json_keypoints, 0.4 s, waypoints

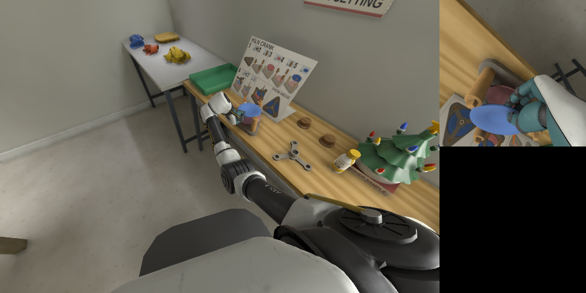R 619 -313 100, 44 -87 -23, -4 24 -97, 0, tips 11 41 124, 25 53 125, 3 55 125, -10 43 55, -22 42 51. Base. Camera 65 -23 615, 59 -17 -79, -27 -96 0
{"arm": {"points": [566.8, -208.9, 128.0, 619.8, -315.5, 109.8, 619.0, -310.7, 90.4], "thumb": [10.8, 41.2, 123.7], "index": [24.6, 53.0, 125.2], "middle": [3.2, 55.0, 125.3], "ring": [-10.0, 42.8, 55.5], "little": [-22.0, 42.1, 50.8]}, "base": [0.0, 0.0, 0.000]}

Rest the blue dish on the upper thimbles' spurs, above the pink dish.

{"arm": {"points": [567.0, -208.9, 129.7, 619.3, -315.3, 108.3, 618.2, -310.0, 89.1], "thumb": [19.4, 70.3, 109.6], "index": [20.7, 40.3, 120.3], "middle": [5.1, 39.4, 117.2], "ring": [-10.1, 43.0, 55.1], "little": [-21.6, 42.1, 50.9]}, "base": [0.1, 0.1, 0.000]}
